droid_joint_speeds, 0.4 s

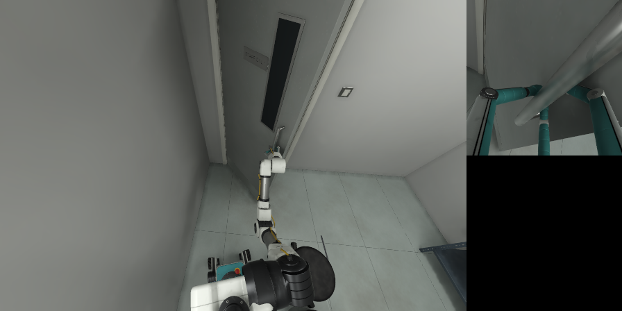R joints 32 2 9 105 -9 -79 93, 729 -420 1027, 79 -25 -56, -30 -95 1, 6, tips 0 -8 199, 8 5 200, -9 5 200. Torso joints 385. Base. Head -10 52. Camera 69 -21 1903, 60 -10 -79, -17 -99 0

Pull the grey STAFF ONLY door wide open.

[-0.14, -0.32, -0.28, 0.19, -0.47, -0.07, 0.19, 0.97, 0.000, 0.000, 0.000, 0.000, 0.000, 0.000, 0.000, 0.000, 0.000, 0.000, 0.000, 0.000, 0.000, 0.00, 0.00]
